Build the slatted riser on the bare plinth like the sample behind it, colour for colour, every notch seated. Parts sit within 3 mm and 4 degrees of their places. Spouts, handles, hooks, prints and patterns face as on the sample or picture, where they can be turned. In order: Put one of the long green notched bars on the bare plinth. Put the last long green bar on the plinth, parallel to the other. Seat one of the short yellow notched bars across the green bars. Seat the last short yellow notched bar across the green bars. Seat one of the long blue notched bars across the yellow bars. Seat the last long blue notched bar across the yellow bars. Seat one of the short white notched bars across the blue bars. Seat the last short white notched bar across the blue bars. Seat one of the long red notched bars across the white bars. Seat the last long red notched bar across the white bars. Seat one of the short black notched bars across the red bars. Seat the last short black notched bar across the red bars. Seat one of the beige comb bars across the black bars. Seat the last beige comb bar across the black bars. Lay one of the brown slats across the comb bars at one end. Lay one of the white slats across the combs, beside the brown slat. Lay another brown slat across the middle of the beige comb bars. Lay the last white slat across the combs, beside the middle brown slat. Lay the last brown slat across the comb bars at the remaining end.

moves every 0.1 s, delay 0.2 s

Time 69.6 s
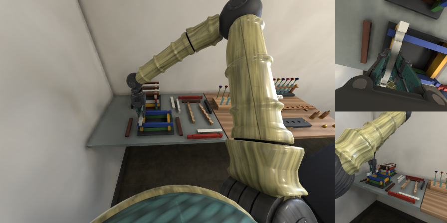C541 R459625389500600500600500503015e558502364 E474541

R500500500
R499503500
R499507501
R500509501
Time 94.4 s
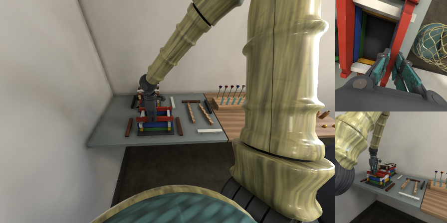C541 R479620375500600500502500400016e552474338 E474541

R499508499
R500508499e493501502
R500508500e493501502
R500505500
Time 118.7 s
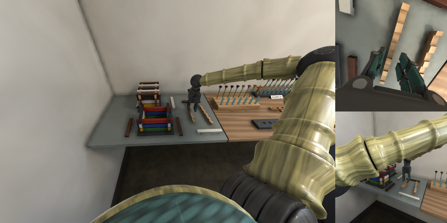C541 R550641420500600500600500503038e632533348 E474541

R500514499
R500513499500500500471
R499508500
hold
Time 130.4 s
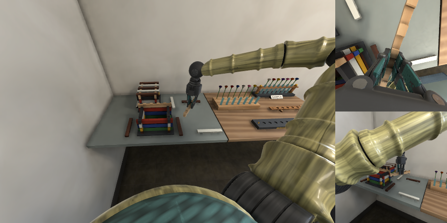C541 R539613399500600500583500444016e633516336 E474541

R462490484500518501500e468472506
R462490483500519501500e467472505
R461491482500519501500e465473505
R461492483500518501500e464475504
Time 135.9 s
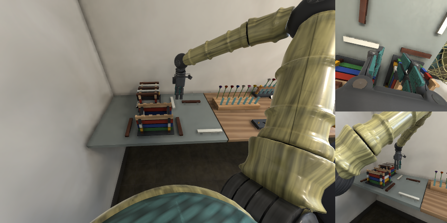C541 R527611426499600500502500400046e604502349 E474541

R531519539
R531521538e500520514
R530523537
R529526535
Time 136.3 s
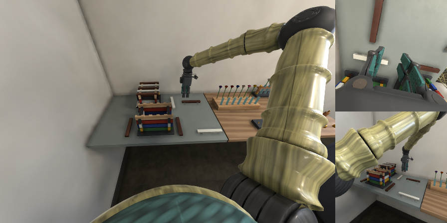C541 R541620443499600499502499400046e606512355 E474541

R529529534
R524530529
R517529520501501499500
R509523511
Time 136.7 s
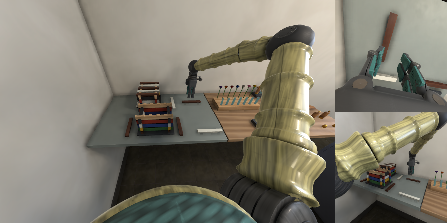C541 R553632457499600499502499400046e606523361 E474541

R503515505501500500500
R500508501
hold
hold
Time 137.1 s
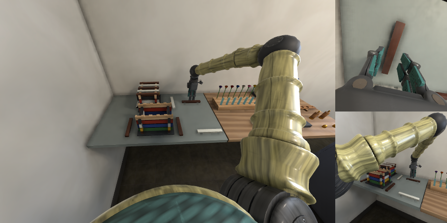C541 R556640460500600500502500400046e605528364 E474541

hold
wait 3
R498499500
hold
hold
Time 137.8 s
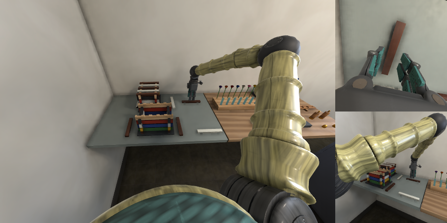C541 R556640460500600500502500400046e605528364 E474541

R500499499
R500501499
R500507500
R500514500e495504505
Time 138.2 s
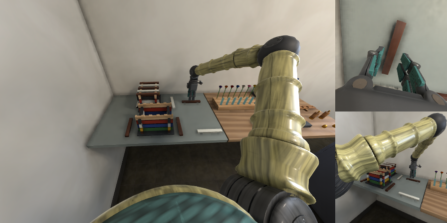C541 R556640460500600500502500400046e605528364 E474541

R500518500
R499518500
R499514499
R499511499500500500470
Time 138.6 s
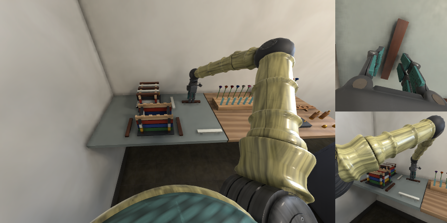C541 R556647461500600500502500400046e603531366 E474541

R499505500
R500502500
R500500499
hold
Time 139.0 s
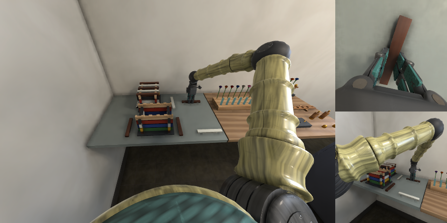C541 R556650461500600500502500400024e603533367 E474541

hold
hold
R500486499
R498472498500499500500
R492458494500495500500
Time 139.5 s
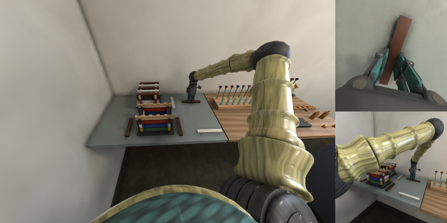C541 R556649460500600500502500400024e604532366 E474541

R484453488500489499500e503476487
R475454482500485499500e501475487
R469459476500482500500e500478488
R465466473499481500500
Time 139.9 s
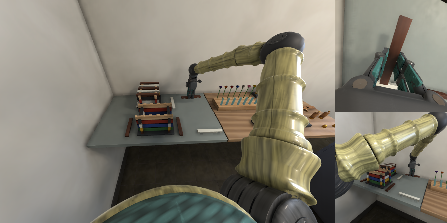C541 R550631456500600501516501401024e606523361 E474541

R463470472499481500500
R460473470499481500500
R459475469500481500500
R459478468500481500500e492484495
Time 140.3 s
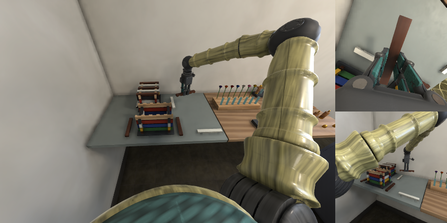C541 R534617444500600500542500409024e605515357 E474541

R460480469499481500500e489485496
R458482468499481500500e488487498
R458484468499482500500e488489499
R457484467500481501500e486489499
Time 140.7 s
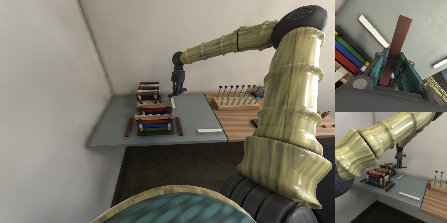C541 R517609431501600500566500425024e601508356 E474541

R457486467500481501500
R458488467500482500500
R457490467499482500500
R457492467499482500500
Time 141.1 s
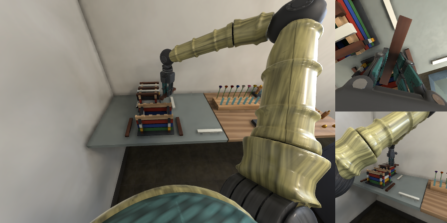C541 R498603417501600501584500446024e593504355 E474541

R456493467499481501500e475492503
R457496467500481501500
R456498466500481500500
R457503467500482500500
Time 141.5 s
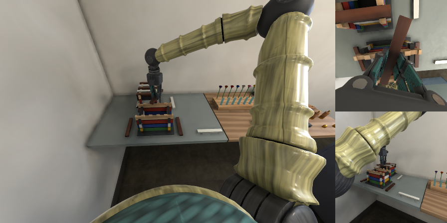C541 R479600403500600500596500472024e583500357 E474541

R458508469499482501500
R467514475499485501500
R477517482500489500500e478503507
R487516489500493501500e486502505
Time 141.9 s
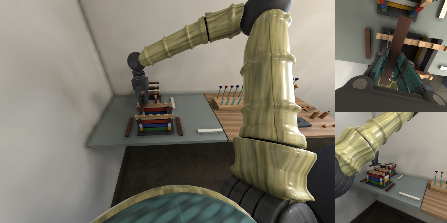C541 R462603390500600500600500498024e570500361 E474541

R495511496e494503504
R499506499e499503502
R500502500500500500500
hold
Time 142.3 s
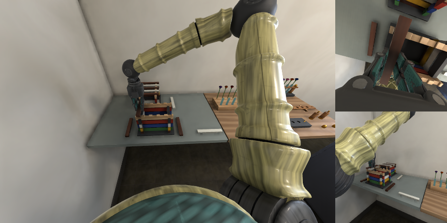C541 R459609387500600500600500504024e566501362 E474541

hold
R500503499
R500507499
R500510499
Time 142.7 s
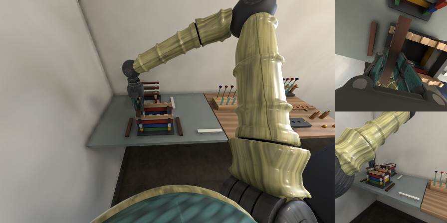C541 R459609387500600500600500504024e566501362 E474541

R500509499
R500509499
R499508500
R499505500
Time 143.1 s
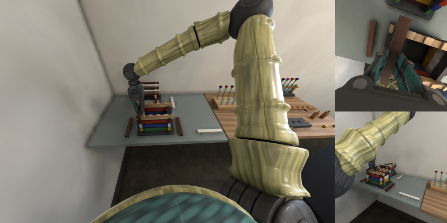C541 R459613387500600500600500504024e565503363 E474541

hold
hold
R500501500500500500510
hold
hold
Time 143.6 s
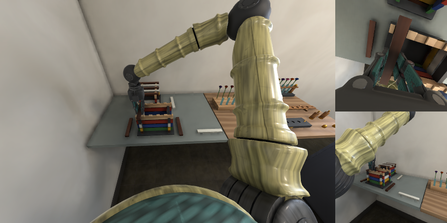C541 R459614387500600500600500504024e565503364 E474541

hold
R501496499500501500500
R504484499500502500500
R513473498500506500512
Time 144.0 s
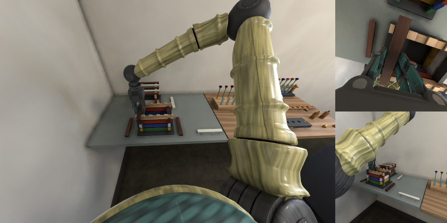C541 R459614387500600500600500504034e565503364 E474541

R528471496500512500500
R542475495500517500500e541484478
R550484495500519500500
R552492494500519500500
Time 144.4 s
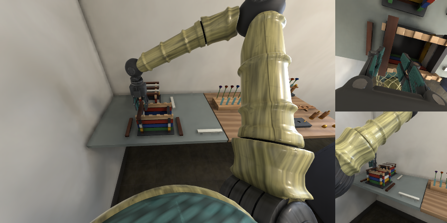C541 R467604385500600500600500491046e578498357 E474541

R553499494500520499500
R554503495500520499500e545500478
R554506494499520499500e545503478
R554509494499519499500e545506478
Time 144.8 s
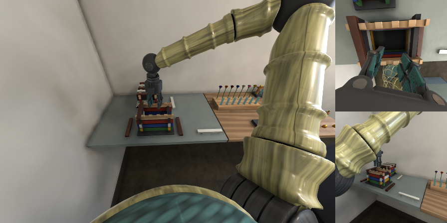C541 R490601383499600500593501463046e598497347 E474541

R554511495500519499500
R553513495500520499500
R552514494500520499500
R551516494500519499500
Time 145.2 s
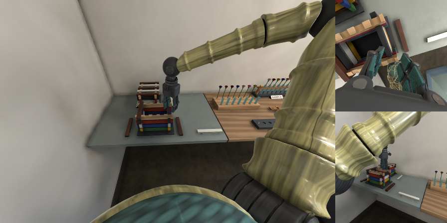C541 R513605380499600500578501438046e619501337 E474541

R551518494500519499500e540518475
R547517495500518499500e537521477
R533512497500513499500e532530487
R521509498500508499500e532546497
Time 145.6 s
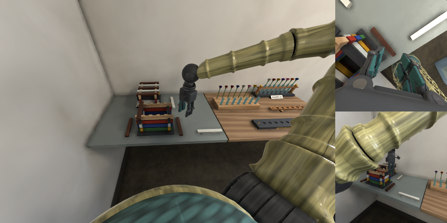C541 R535612378499600500557501418046e637511327 E474541

R515507499500506498500e533561503
R515507499500506499500e531570503
R516507499500506499500e528570500
R515507499500506499500e522567499
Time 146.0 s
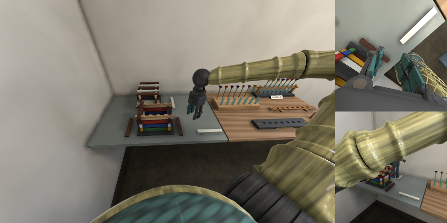C541 R544616377499600500547500412046e652536326 E474541

R516508498500507499500e518566496
R518510497500508499500e516572493
R520511497500509499500
R522512498500509499500e509569487
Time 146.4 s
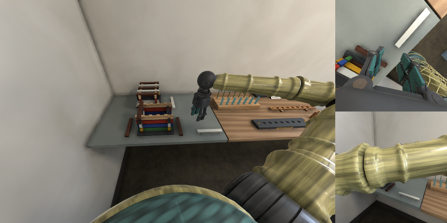C541 R551619376499600500538500408046e661567324 E474541

R522513498500509499500e505563485
R526518496500511499500e505557478
R531523496500514499500e507550470
R532526496500515499500e507542467
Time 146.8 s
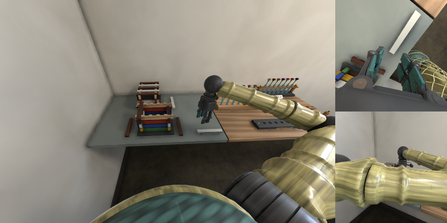C541 R560624375499600500525500403046e664596316 E474541

R526528497500513499500e508524470
R517525498500510499500e508506478
R509518499500506499500e506497487
R504510499e503495494
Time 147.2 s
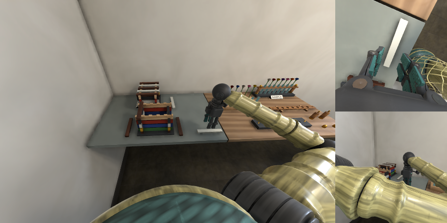C541 R572636373499600500506500400046e667608303 E474541

Re501497498
hold
R499499500
hold
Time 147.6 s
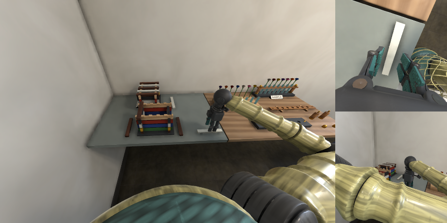C541 R574640373500600500502500400046e668608302 E474541

hold
Re503489500
Re504484500
Re504483500
Re503485500
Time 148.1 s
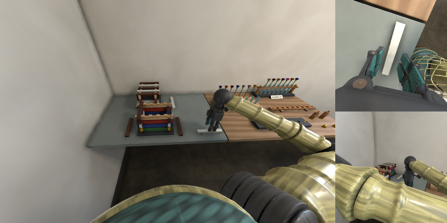C541 R574640373500600500502500400046e669604302 E474541

R500500500e502487500
Re502488500
Re502488500
Re502489500
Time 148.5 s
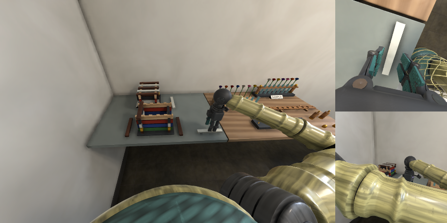C541 R574640373500600500502500400046e670598302 E474541

Re502488500
hold
Re500491501
R500499500e501488500
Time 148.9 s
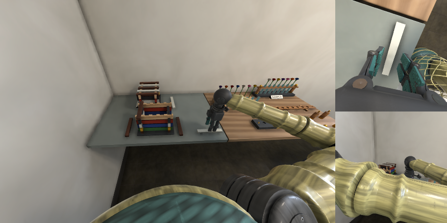C541 R574639373500600500502500400046e670593302 E474541

Re501488500
hold
Re501491500
hold
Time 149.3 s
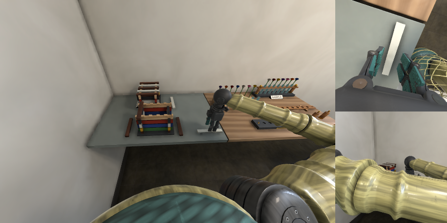C541 R574640373500600500502500400046e671589302 E474541

Re500491501
hold
Re500491501
hold
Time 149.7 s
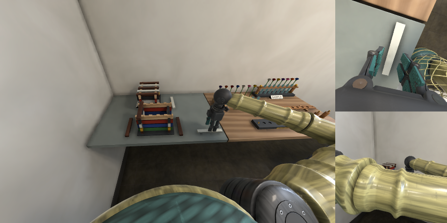C541 R574640373500600500502500400046e671586302 E474541

Re500490501
hold
Re500491501
hold
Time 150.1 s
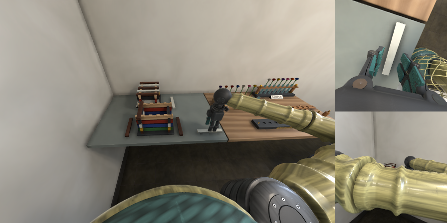C541 R574640373500600500502500400046e671582302 E474541

Re500492501
hold
Re500493501
hold
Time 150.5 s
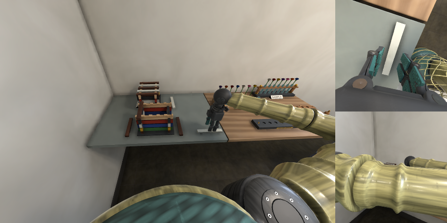C541 R574640373500600500502500400046e671579302 E474541

hold
R500499500
hold
Re499484502
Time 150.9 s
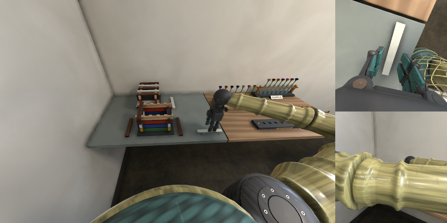C541 R574640373500600500502500400046e671579302 E474541

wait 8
R498507499
R497514499500499500500
R498518499
R499518499
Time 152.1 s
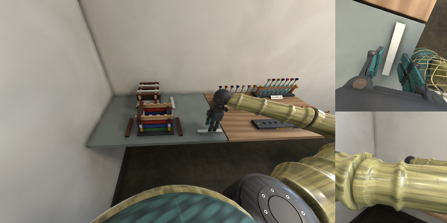C541 R574642373500600500502500400046e671579303 E474541

R499515499
R499511500500500500470
R499506500
hold
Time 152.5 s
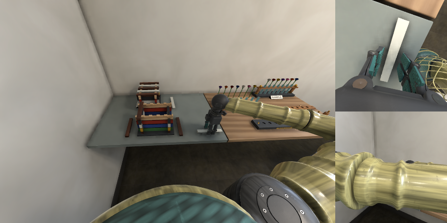C541 R573650373500600500503500400046e671579304 E474541

hold
hold
hold
R500487500
R498472500500499500500
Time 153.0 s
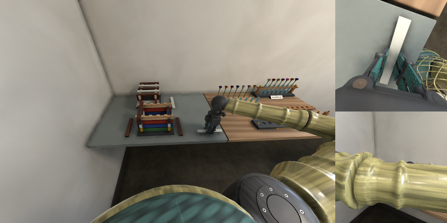C541 R573651373500600500503500400023e671579304 E474541

R492460500500494500500
R485457501500489499500
R476458503500485499500
R469462504499483499500
